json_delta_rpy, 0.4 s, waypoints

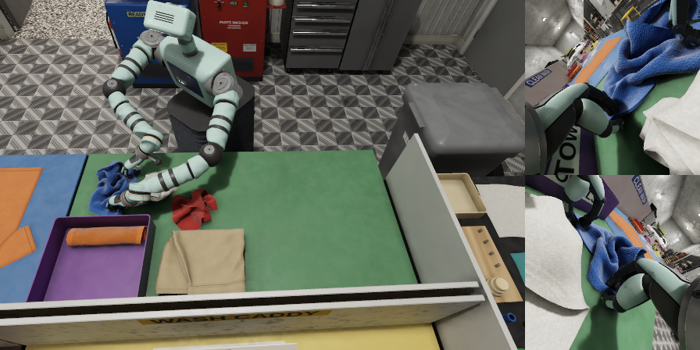R 553 88 812, 13 -6 -99, 89 -43 15, 15, tips 13 28 102, 17 54 104, 3 58 104. L 692 178 812, 10 -13 -99, -61 77 -16, 14, tips 13 -28 102, 18 -54 104, 4 -57 104. Base. Camera 854 973 1953, -48 -33 -81, -63 78 5

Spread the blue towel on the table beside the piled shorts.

{"right": {"position": {"x": 3.4, "y": -1.6, "z": -0.7}, "rotation": {"roll": -1.2, "pitch": -2.4, "yaw": 0.1}, "grip": 0.08, "thumb": {"thumb_x": 0.1, "thumb_y": 4.3, "thumb_z": 0.0}, "index": {"index_x": 0.0, "index_y": -4.6, "index_z": -0.1}, "middle": {"middle_x": 0.0, "middle_y": -3.8, "middle_z": 0.0}}, "left": {"position": {"x": 2.7, "y": -2.9, "z": -3.5}, "rotation": {"roll": -1.9, "pitch": -1.7, "yaw": 0.0}, "grip": 0.08, "thumb": {"thumb_x": 0.2, "thumb_y": -3.4, "thumb_z": -0.3}, "index": {"index_x": 0.0, "index_y": 4.2, "index_z": -0.4}, "middle": {"middle_x": 0.0, "middle_y": 3.9, "middle_z": -0.1}}, "base": {"forward": 0.0, "left": 0.1, "turn_left": 0.0}}
